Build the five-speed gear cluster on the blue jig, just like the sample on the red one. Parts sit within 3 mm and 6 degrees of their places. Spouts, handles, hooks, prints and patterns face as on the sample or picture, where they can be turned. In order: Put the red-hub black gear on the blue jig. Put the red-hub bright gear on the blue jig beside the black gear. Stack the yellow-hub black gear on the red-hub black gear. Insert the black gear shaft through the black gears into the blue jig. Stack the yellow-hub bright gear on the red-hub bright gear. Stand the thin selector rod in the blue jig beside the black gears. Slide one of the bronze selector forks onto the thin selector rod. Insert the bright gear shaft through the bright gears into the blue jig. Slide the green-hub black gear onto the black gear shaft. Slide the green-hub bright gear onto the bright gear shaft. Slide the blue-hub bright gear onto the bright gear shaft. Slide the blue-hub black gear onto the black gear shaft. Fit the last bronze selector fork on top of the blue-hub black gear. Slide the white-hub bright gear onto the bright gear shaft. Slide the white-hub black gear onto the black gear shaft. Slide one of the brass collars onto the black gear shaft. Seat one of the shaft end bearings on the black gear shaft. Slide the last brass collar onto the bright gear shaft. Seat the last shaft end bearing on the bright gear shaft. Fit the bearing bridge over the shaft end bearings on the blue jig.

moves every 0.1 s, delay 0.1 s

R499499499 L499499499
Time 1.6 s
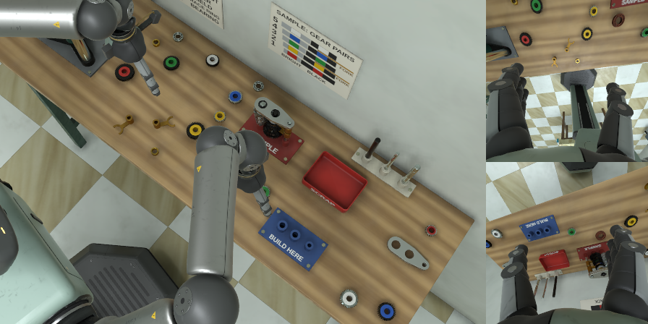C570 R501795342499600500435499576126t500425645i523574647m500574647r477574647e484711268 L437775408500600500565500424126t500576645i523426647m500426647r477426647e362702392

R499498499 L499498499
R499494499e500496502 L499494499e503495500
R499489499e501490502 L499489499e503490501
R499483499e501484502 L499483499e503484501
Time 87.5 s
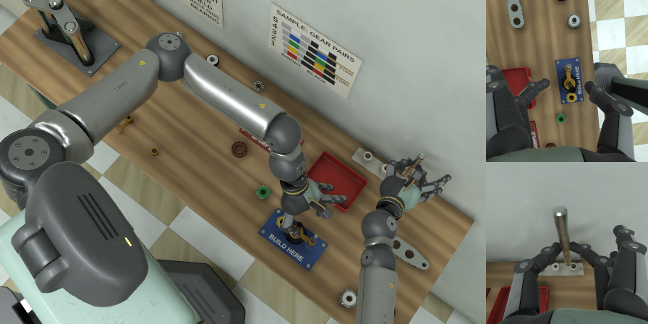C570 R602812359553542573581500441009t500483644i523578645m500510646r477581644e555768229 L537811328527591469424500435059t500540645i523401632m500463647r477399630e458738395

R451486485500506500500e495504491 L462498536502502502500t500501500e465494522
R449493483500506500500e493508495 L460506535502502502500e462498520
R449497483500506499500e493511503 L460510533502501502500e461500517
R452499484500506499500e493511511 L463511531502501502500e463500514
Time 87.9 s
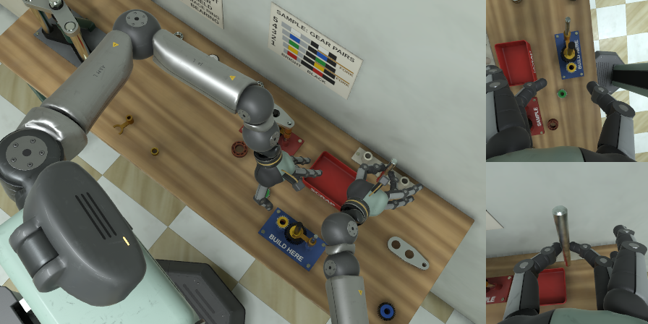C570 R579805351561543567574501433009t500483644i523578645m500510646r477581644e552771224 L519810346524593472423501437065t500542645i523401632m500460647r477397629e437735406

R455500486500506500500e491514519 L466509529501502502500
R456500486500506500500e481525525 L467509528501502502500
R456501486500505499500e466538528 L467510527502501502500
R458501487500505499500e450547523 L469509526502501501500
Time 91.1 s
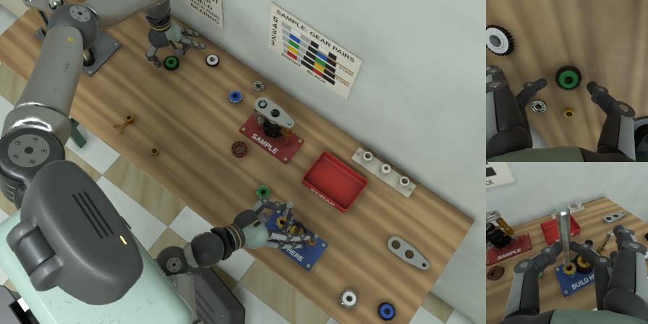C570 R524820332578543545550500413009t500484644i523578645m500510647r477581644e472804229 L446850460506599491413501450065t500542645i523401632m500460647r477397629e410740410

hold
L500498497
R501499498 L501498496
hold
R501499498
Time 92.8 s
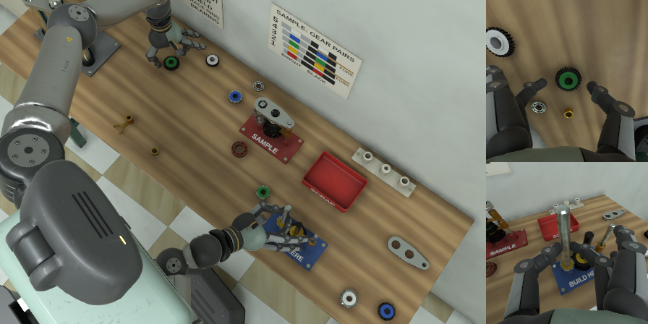C570 R523825331579543544550496414009t500484644i523578645m500510647r477581644e466803227 L446850460506599491413501450065t500542645i523401632m500460647r477397629e410740410

R499504499 L499504498t500497500i500496497m500503500
R500510499 L499509498t500495500m500505500
R500513498 L499510498
R500513498 L500508498t500495500m500505500
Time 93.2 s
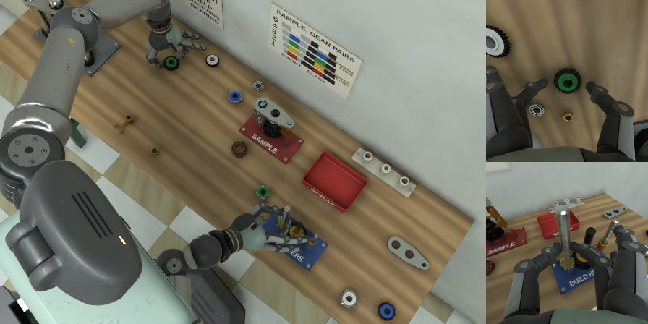C570 R523829331579543544550496414009t500484644i523578645m500510647r477581644e466803227 L446854460506599491414500450058t500539645i523398630m500463647r477397629e412742410

R500512498 L500505499t500495500m500505500
R500511498 L500504498t500495500m500505500
R500513498 Lt500495500m500505500
R500514498 Lt500495500m500505500
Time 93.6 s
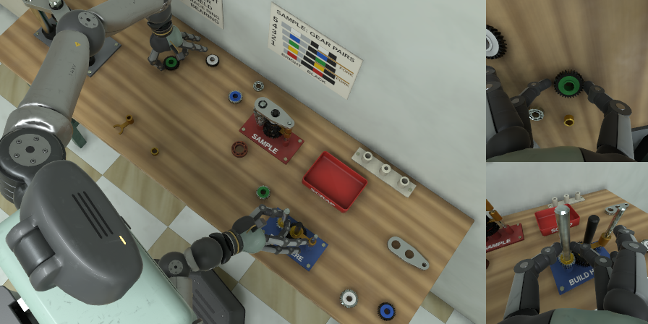C570 R523834331579543544550496414009t500484644i523578645m500510647r477581644e467803226 L446856460506599491414501450050t500535645i523398629m500467647r477397629e413744409

R500512499 Lt500495500m500505500
R500509499 Lt500494500m500505500
R500504499 Lt500499500m500505500
Lm500505500
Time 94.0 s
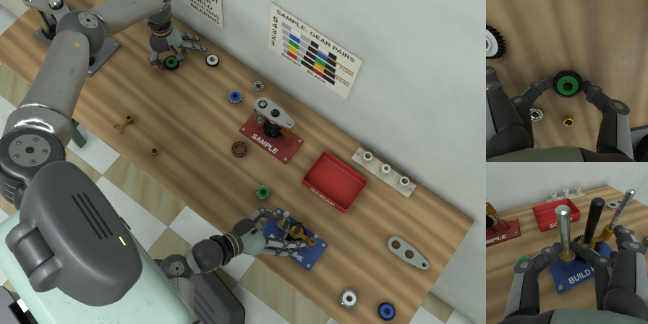C570 R523839330579543544550496414009t500484644i523578645m500510647r477581644e467803226 L446856460506599491414501450043t500532645i523398629m500471647r477397629e413744409

Lt500498500m500501500
L499500498t500491498i500502502m500509498r500501501
L499495498t500485496i500505504m500518494r500504504
L499488498t500481495i500506505m500524492r500507506
L500481498t500483495i500506505m500524492r500507506
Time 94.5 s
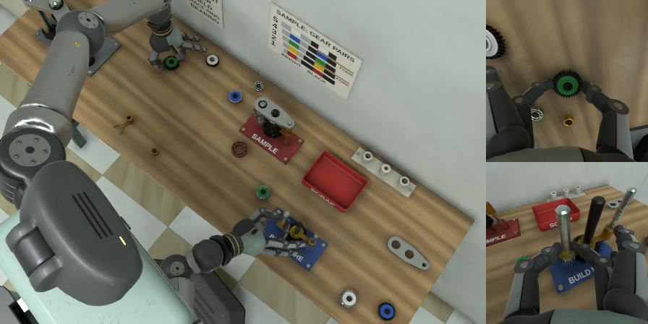C570 R523839331579543544550496414009t500484644i523578645m500510647r477581644e467803226 L446855460506599491413500450040t500530645i523399631m500473646r477399630e413743409

L500479498t500483495i500506505m500525491r500507505
L500485498i500506505r500507505
Li500507505r500506504
Lr500507504
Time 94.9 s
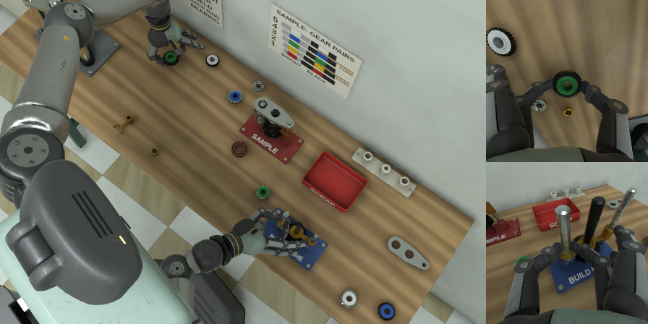C570 R523839330579543544550496414009t500484644i523578645m500511647r477581644e467803226 L446849460506599491414501450039t500529645i523406637m500473646r477408637e408739411

hold
Rt500511495m500482491 L500496498i500502501r500506503
R500500499t500504499m500494498 L502489494i500502501r500506503
Rt500499500m500501500 L506481488i500503501r500506503
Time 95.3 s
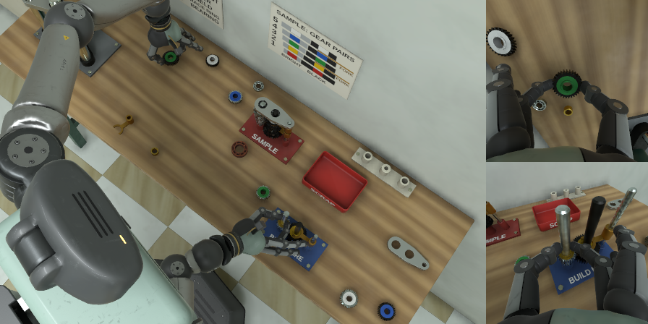C570 R523839331579543544550496414009t500484644i523578645m500511647r477581644e467803226 L446849460506599491413500450039t500529645i523411640m500473646r477415642e408739411

L512476477500501500500i500504502r500505503
Rt500499500 L518475467500502500500i500504502r500504502e480484501
Rt500499500m500500499 L521477458i500505503e482486501
R499500498t500497500m500502500 L520481453499501500500e486490500
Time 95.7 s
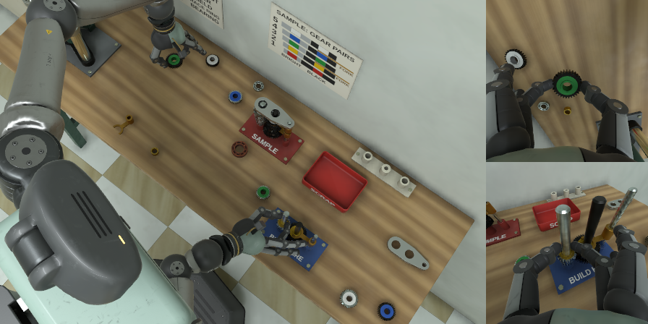C570 R523839331579543544550496414013t500482644i523578645m500513647r477581644e467803226 L452838449506599491413501451039t500529645i523416642m500473646r477421645e398731412

R494496494t500492500i500508496m500508499r500507496 L519484450499502500500
R490492490500499500500t500490500i500514492m500511499r500512492e499498492 L518486449
R496491482498495503500t500493500i500519488m500508499r500513492e510498476 L517488448500501500500
R507493475497489506500t500497500i500513491m500505500r500513491 L516488448500502500500
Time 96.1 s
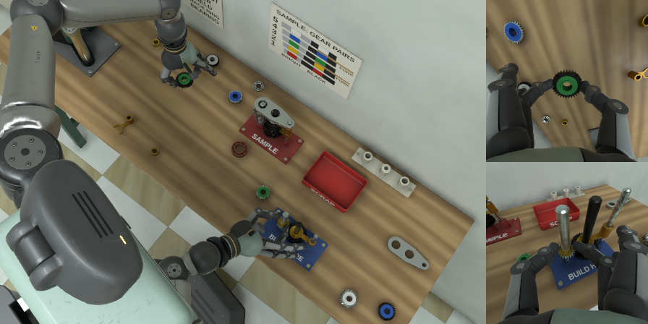C570 R521838329579543544550496414025t500477645i523584642m500519646r477586641e467803224 L459833431505599491412501453039t500529645i523419644m500473646r477422645e394729411

R523496469494482509500t500501500i500511492r500510492e540490442 L518487447
R536497467492478511500i500507494e549481434 L518488448499501500500
R536498472492479510500i500505496r500504496e551476443 L516490457499501500500
R531499478492482507500r500502498e559471454 L514491465
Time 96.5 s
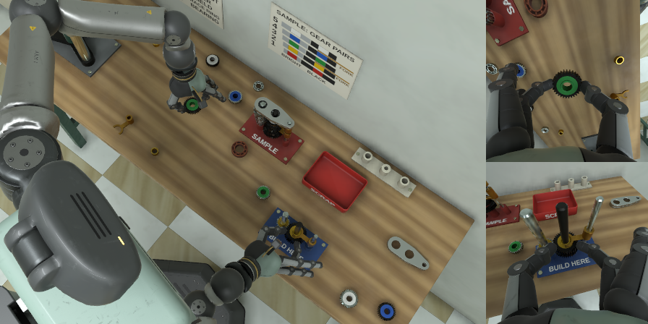C570 R531836316557558558572498431031t500474645i523600631m500523646r477597634e487795195 L468828406505599491411501455039t500529645i523420645m500473646r477422645e396730412

R527500482493484506500e567466464 L512492470500501500500
R528500482493484506500e568462471 L513493471
R528502481492484505500r500503498e563462481 L515493470499501499500
R529502480491484505500e557463491 L516491469499502500500
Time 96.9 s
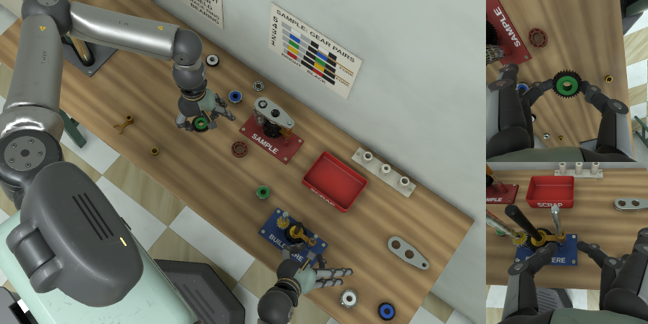C570 R544837308537569562587498451031t500475645i523602629m500523646r477596635e515780183 L474825393505599491410501456039t500529645i523420645m500473646r477422645e403730412

R531502479489481506500r500504497 L520490467e529497501
R534502476487478506500r500505496 L526489462500501500500e539492500
R532501477485476506500 L531488459500501500500e548490497
R524499482484475505500 L535488459500502500500e552487494
